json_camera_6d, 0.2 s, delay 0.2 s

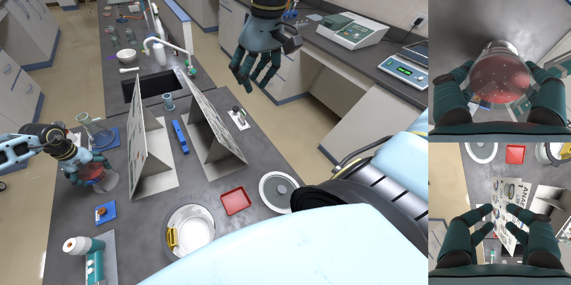R 91 -149 390, 0 58 81, -89 36 -26, 21, tips 19 -18 131, 19 19 131, -19 19 131, -19 -19 131. L -451 111 605, 0 58 81, 62 -64 46, 78, tips 18 47 131, 19 -47 131, -19 -46 132, -19 46 132. Base. Camera 1543, 0 -58 -82
{"right": {"position": [0.091, -0.149, 0.390], "rotation": [0.448, 0.729, -0.518, -0.894, 0.364, -0.261], "gripper": 0.021, "thumb": [0.019, -0.018, 0.131], "index": [0.019, 0.019, 0.131], "middle": [-0.019, 0.019, 0.131], "ring": [-0.019, -0.019, 0.131]}, "left": {"position": [-0.451, 0.111, 0.605], "rotation": [-0.782, -0.508, 0.361, 0.623, -0.635, 0.456], "gripper": 0.078, "thumb": [0.018, 0.047, 0.131], "index": [0.019, -0.047, 0.131], "middle": [-0.019, -0.046, 0.132], "ring": [-0.019, 0.046, 0.132]}, "base": [0.000, 0.000, 0.000]}

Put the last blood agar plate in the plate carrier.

{"right": {"position": [0.092, -0.149, 0.390], "rotation": [0.448, 0.730, -0.517, -0.894, 0.364, -0.261], "gripper": 0.021, "thumb": [0.019, -0.019, 0.131], "index": [0.019, 0.019, 0.131], "middle": [-0.019, 0.019, 0.131], "ring": [-0.019, -0.019, 0.131]}, "left": {"position": [-0.451, 0.114, 0.607], "rotation": [-0.782, -0.510, 0.359, 0.623, -0.637, 0.455], "gripper": 0.064, "thumb": [0.018, 0.034, 0.131], "index": [0.020, -0.026, 0.130], "middle": [-0.018, -0.028, 0.131], "ring": [-0.018, 0.027, 0.131]}, "base": [0.000, 0.000, 0.000]}
